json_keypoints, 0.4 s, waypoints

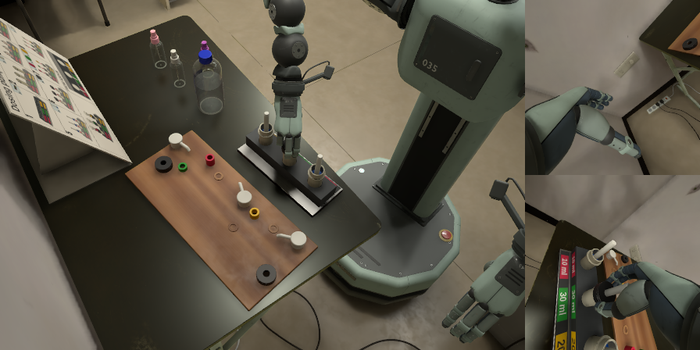R 402 -155 103, 0 0 -100, 71 71 0, 34, tips 13 16 105, 20 63 105, 5 62 106, -8 34 52. L 486 281 216, 0 0 -100, -100 0 0, 81, tips 13 10 103, 18 -89 104, 3 -89 105, -11 -90 102. Base. Camera 845 209 827, -39 -40 -83, -73 69 1
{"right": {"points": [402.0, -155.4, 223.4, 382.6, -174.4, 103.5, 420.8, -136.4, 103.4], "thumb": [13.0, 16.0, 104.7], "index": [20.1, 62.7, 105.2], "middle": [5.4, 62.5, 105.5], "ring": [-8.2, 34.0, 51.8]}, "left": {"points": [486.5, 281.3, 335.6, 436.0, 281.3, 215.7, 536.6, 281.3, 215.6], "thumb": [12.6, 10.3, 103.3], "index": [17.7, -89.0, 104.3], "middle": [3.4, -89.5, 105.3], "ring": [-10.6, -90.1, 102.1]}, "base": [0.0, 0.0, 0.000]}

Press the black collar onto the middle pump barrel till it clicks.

{"right": {"points": [401.5, -154.6, 221.8, 387.3, -169.5, 101.9, 415.9, -141.0, 101.8], "thumb": [13.2, 24.2, 103.5], "index": [19.6, 58.4, 104.5], "middle": [5.3, 57.9, 104.5], "ring": [-8.2, 34.0, 48.7]}, "left": {"points": [486.6, 281.6, 335.5, 436.2, 281.6, 215.5, 536.8, 281.6, 215.5]}, "base": [-0.1, 0.2, 0.000]}
